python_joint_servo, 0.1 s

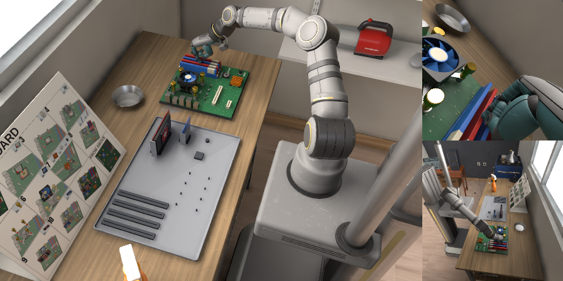R joints 73 56 45 71 -12 37 -45, 511 -355 62, 0 0 -100, 100 1 0, 0, tips 18 37 67, 15 39 104, 5 37 63. Torso joints 494. Base. Camera 153 697 926, 18 -63 -76, -95 -31 3
arm.servo_j([1.282, 0.985, 0.793, 1.238, -0.216, 0.653, -0.786])
arm.gripper.move(0.000)
arm.move_thumb(0.018, 0.037, 0.067)
arm.move_index(0.015, 0.039, 0.104)
arm.move_middle(0.005, 0.037, 0.063)
torso.move(0.494)
base.move(0.000, 0.000, 0.000)

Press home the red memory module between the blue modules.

arm.servo_j([1.277, 1.015, 0.781, 1.242, -0.222, 0.628, -0.797])
arm.move_thumb(0.018, 0.037, 0.068)
arm.move_middle(0.005, 0.036, 0.063)
